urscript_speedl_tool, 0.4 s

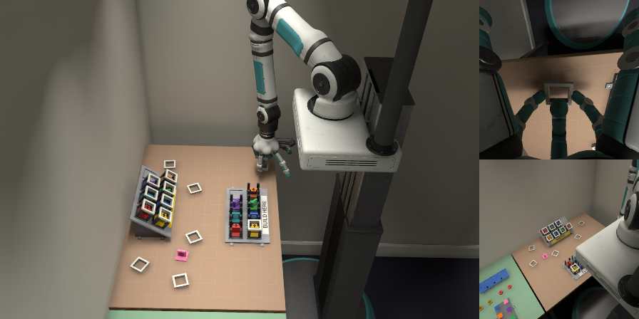R 136 1329 1518, 0 100 0, -86 0 -51, 96, tips 0 -119 127, 111 -36 129, 17 24 148, 12 -17 93, -28 -10 148. Base. Camera 2219, 2 65 76, 100 -3 0

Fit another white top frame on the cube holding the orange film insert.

speedl(in_tool([0.164, 0.177, -0.090, -0.01, 0.01, -0.15]), a=5)
rq_move(124)
set_thumb([0.000, 0.000, 0.000])
set_index([0.000, 0.000, 0.000])
set_middle([0.000, 0.000, 0.000])
set_ring([0.000, 0.000, 0.000])
set_little([0.000, 0.000, 0.000])
set_base([0.000, 0.000, 0.000])
